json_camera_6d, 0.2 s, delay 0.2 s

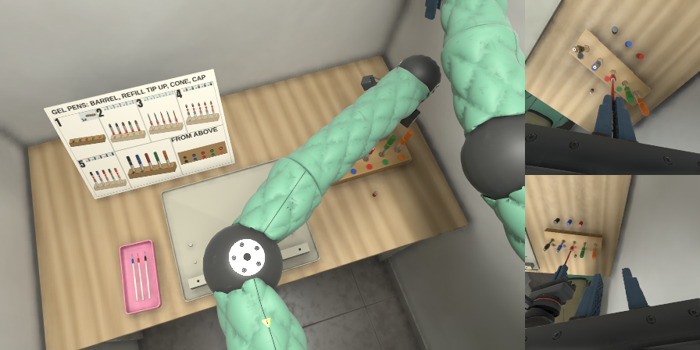R 384 -367 850, 19 58 79, 78 -58 23, 30. L 303 -115 953, 0 37 93, 69 -67 27, 4. Base. Camera 1068, 0 -37 -93
{"right": {"position": [0.384, -0.367, 0.850], "rotation": [-0.596, -0.575, 0.561, 0.780, -0.580, 0.235], "gripper": 0.030}, "left": {"position": [0.303, -0.115, 0.953], "rotation": [-0.722, -0.645, 0.253, 0.692, -0.671, 0.266], "gripper": 0.004}, "base": [0.000, 0.000, 0.000]}

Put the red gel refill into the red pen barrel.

{"right": {"position": [0.384, -0.367, 0.851], "rotation": [-0.596, -0.575, 0.561, 0.780, -0.579, 0.235], "gripper": 0.030}, "left": {"position": [0.303, -0.112, 0.959], "rotation": [-0.721, -0.645, 0.253, 0.692, -0.670, 0.267], "gripper": 0.000}, "base": [0.000, 0.000, 0.000]}
